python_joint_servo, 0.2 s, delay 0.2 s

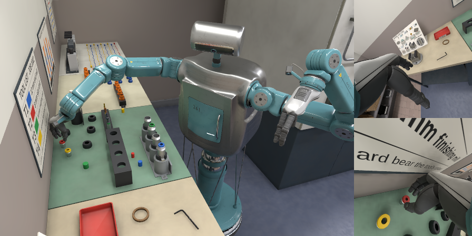R joints 111 31 -121 55 76 -84 108, 650 -418 909, 0 0 -100, 13 -99 0, 30, tips 15 24 124, 24 69 125, 6 70 125. L joints 29 90 41 121 101 -109 32, 339 411 1181, 0 0 -100, -100 0 0, 96, tips 15 12 123, 21 -106 124, 4 -106 125. Torso joints 237. Base. Camera 1043 565 1604, -66 -54 -52, -65 76 4
right.servo_j([1.940, 0.547, -2.119, 0.962, 1.334, -1.464, 1.881])
right.gripper.move(0.030)
right.move_thumb(0.015, 0.024, 0.124)
right.move_index(0.024, 0.069, 0.125)
right.move_middle(0.006, 0.070, 0.125)
left.servo_j([0.505, 1.566, 0.711, 2.103, 1.767, -1.899, 0.562])
left.gripper.move(0.096)
left.move_thumb(0.015, 0.012, 0.123)
left.move_index(0.021, -0.106, 0.124)
left.move_middle(0.004, -0.106, 0.125)
torso.move(0.237)
base.move(0.000, 0.000, 0.000)

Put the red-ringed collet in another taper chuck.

right.servo_j([1.896, 0.544, -2.115, 0.953, 1.317, -1.436, 1.904])
right.gripper.move(0.023)
right.move_thumb(0.015, 0.027, 0.125)
right.move_index(0.024, 0.065, 0.126)
right.move_middle(0.007, 0.066, 0.126)
